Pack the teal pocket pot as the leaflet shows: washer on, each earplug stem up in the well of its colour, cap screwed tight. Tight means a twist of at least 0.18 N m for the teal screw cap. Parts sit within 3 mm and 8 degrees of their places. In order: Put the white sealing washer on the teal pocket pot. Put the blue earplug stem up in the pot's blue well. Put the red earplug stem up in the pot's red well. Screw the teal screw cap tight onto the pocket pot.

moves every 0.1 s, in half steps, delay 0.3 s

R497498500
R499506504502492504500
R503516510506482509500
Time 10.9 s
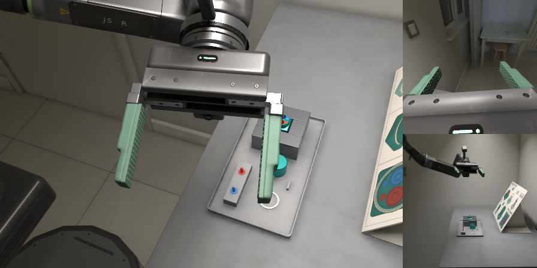C552 R491571293484525404401495516110e414529351

R504522515506474512500
R505524516506470515500
R505526516508468516500
R505528516509468514500
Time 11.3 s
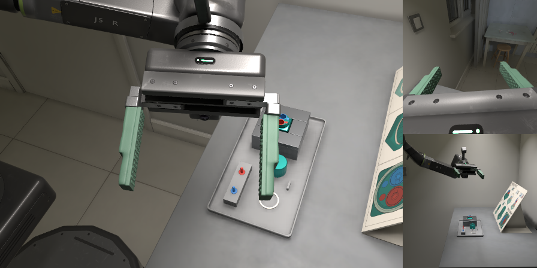C552 R492573294489526404401491509110e412528352

R507530518509468514500
R507530518509468514500
R506530519509468514500
R506530519509468514500
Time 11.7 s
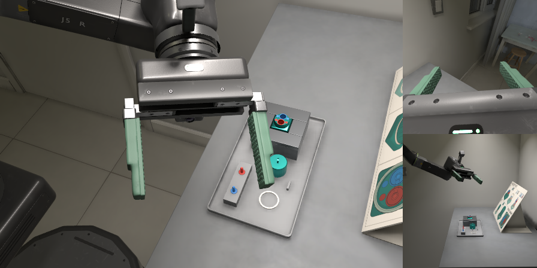C552 R494580298511532406404479482110e405525353

R507532520508468513500
R507532520508468513500
R507532520509468512500
R506534522509468512500
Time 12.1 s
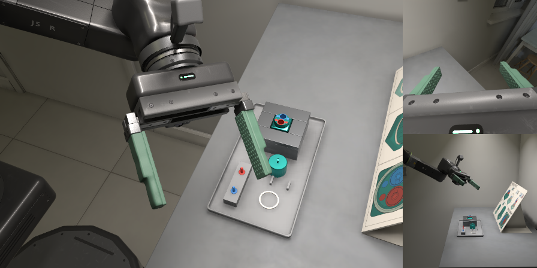C552 R496587302529541413415471457110e399522352

R506536522509466512500
R506534522509466512500
R506536522509466512500
R508538523509466512500
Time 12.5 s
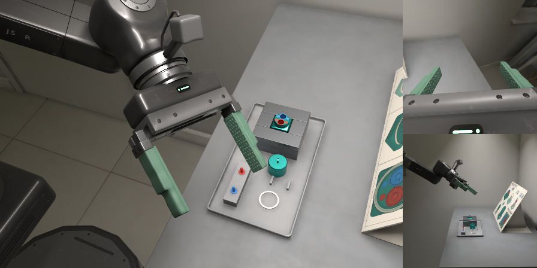C552 R498595307545549425431466436110e394520351

R508536526508466509500
R507536525508466509500
R507538525508466509500
R508540526510466507500
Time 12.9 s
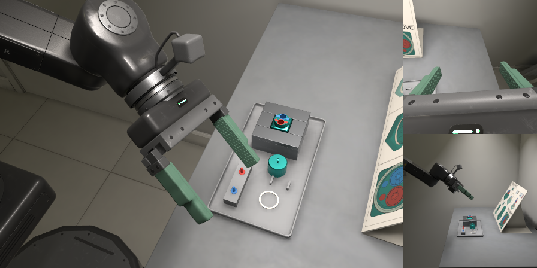C552 R500603311558558443453466419110e391519350

R508542526510466507500
R507540525511466506500
R505540526511466506500
R507542528510466503500
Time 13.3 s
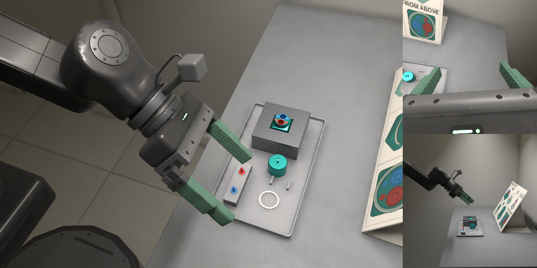C552 R502612317566565463478470407110e391519348

R507542528512466501500
R505542526512466501500
R507540528513466500500
R507542528514468498500
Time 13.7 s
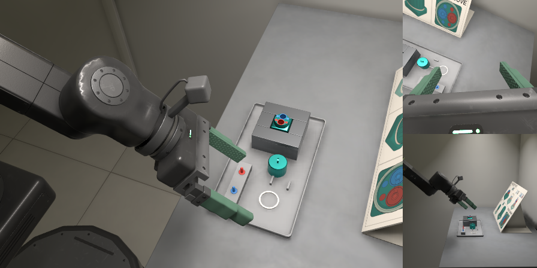C552 R504620322570569484501476403110e395521345

R508542526514468498500
R507540525515468496500
R505540526516468495500
R505542526518468493500
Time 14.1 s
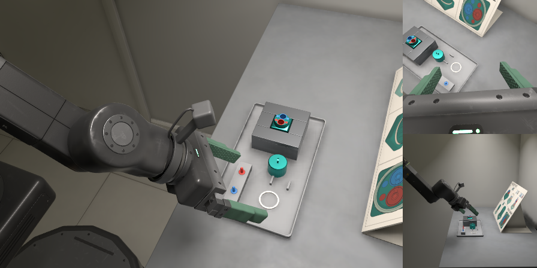C552 R506630328571569509526485405110e403524340

R505538524519472492500
R504532521519476492500
R501522516512484494500
R500510507
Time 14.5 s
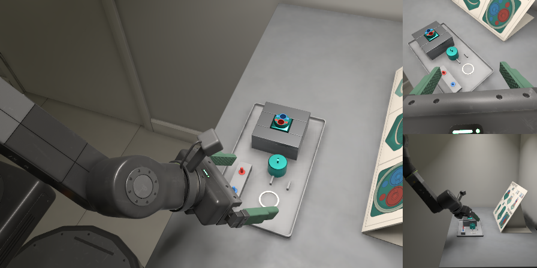C552 R508640333569564534548495413110e414531332

R498500503501498498500
R499498502
R500500500500500500460
R505508504499500502460
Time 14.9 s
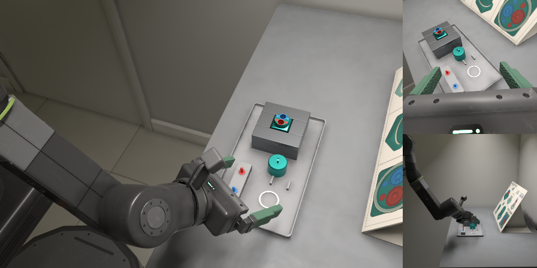C552 R508645336566557548559500419110e421537328

R516522509499502502460
R526538515500504500500
R536552519498506499500
R532552517497504500460
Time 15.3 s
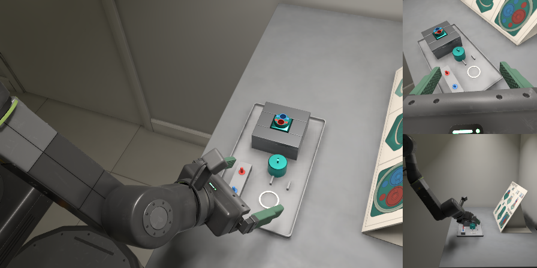C552 R509646337566558548559500419110e422537328

R519542512499502502473
R506528505
R500520503
R499518502
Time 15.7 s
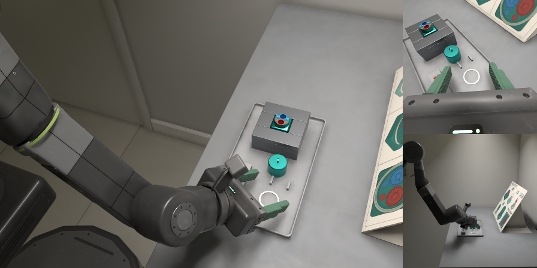C552 R517657340567558546556500417069e432545330

R499518502
R499512502
hold
hold
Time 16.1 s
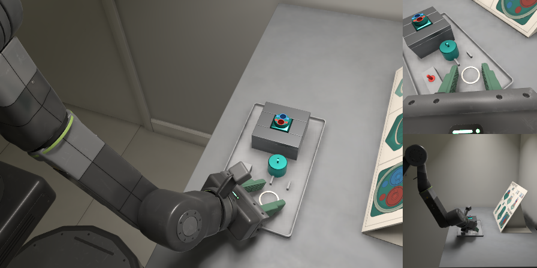C552 R517662340567558546556500417043e436548330

R497498500
hold
hold
R497498500
R496498502
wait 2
R500498500501500498497
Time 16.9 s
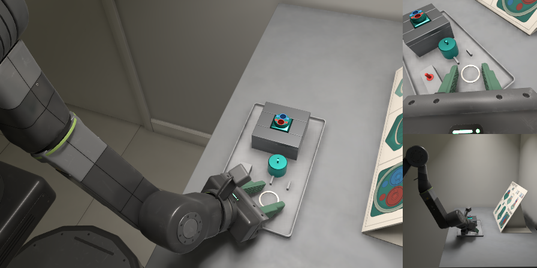C552 R517663340567558546556500417043e437549330

hold
hold
hold
R497500500500500500497
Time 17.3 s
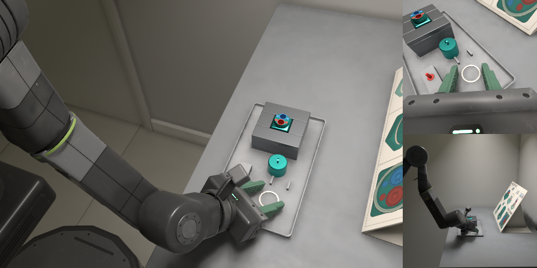C552 R517663340567558546556500417043e437549330

hold
R499498502498500499497
R499488502
R498474503
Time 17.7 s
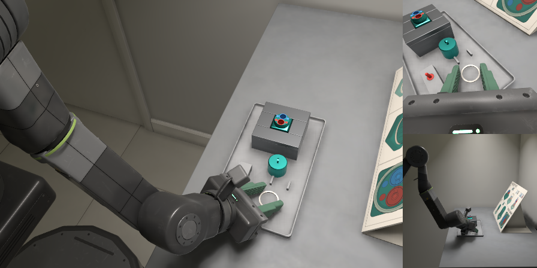C552 R517663340567558546556500417037e437550330

R499450502
R498430503
R503430520
R510442547
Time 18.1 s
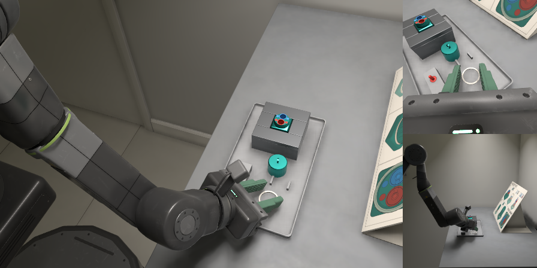C552 R517659341568558546556500417034e435548330

R518464570
R521482583500498500500
R520494587
R520496587
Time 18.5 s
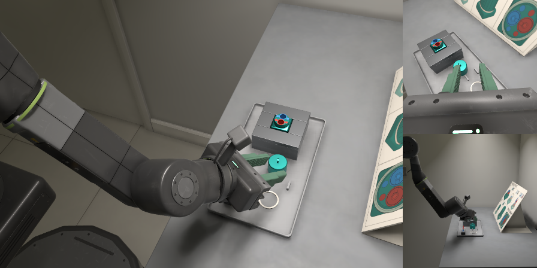C552 R518646345568558546556500417034e427539334

R518496586500498500500
R518498580
R511506558
R505516531
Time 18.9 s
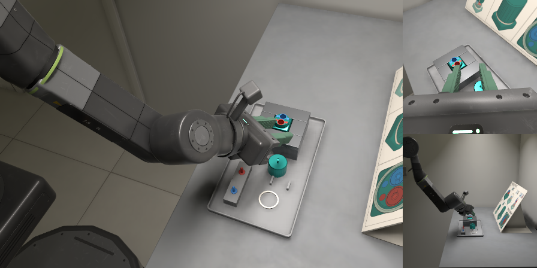C552 R524644366567558546557500418034e428539346

R500516510
hold
R497500500
hold
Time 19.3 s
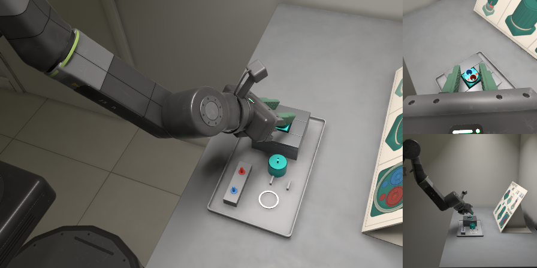C552 R526646377567558547557500418034e430541353

R498500499500500500509
R495498486
R489496464
R483496440
R478496419500502500500
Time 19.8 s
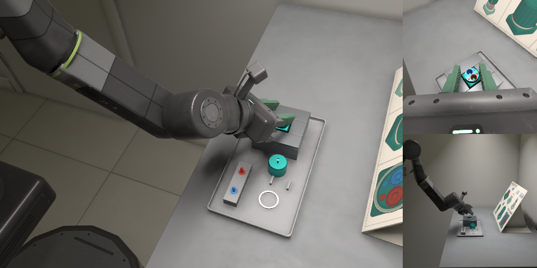C552 R526647377567558547557500418034e431542354

R475496407
R473496405
R475502409500502500500
R476512415
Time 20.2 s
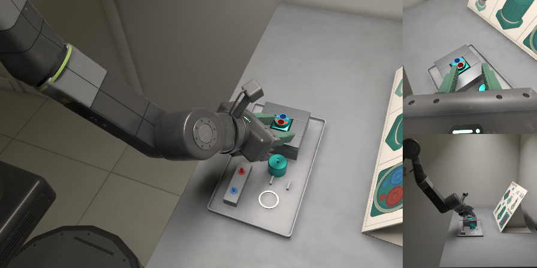C552 R523646365567558546557500418043e429540346

R482532437
R491552471
R498554493
R499538502
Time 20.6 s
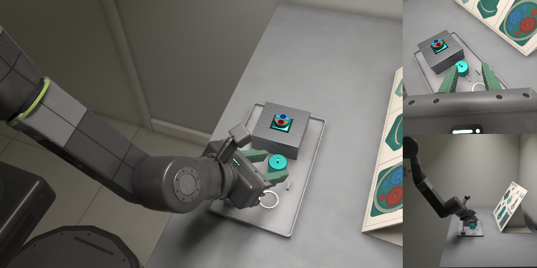C552 R518647347567558545556500417043e427540334

R499524502
R499520502
R499520502
R499518502
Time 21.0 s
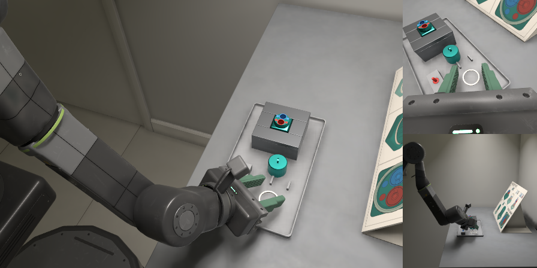C552 R517658340567558546556500417043e433546330

R497514500
hold
hold
R499498502500500500497
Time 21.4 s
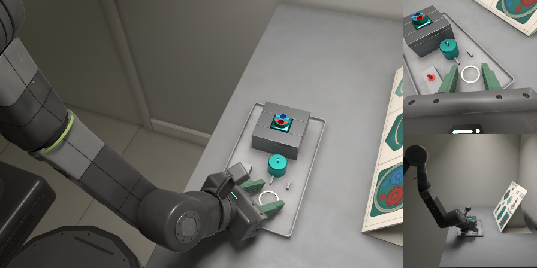C552 R517662340567558546556500417043e436549330

hold
hold
R499498502500500500497
hold
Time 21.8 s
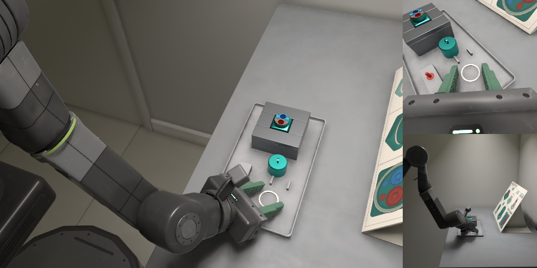C552 R517663340567558546556500417042e437549330

R497498500500500500497
hold
hold
hold
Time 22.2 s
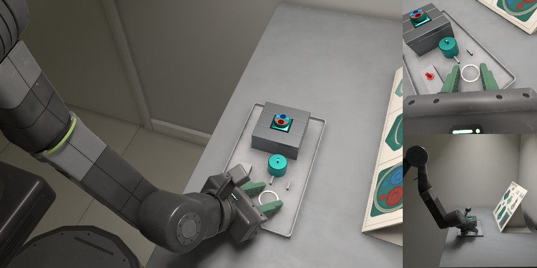C552 R517663341567558546556500417036e437549330

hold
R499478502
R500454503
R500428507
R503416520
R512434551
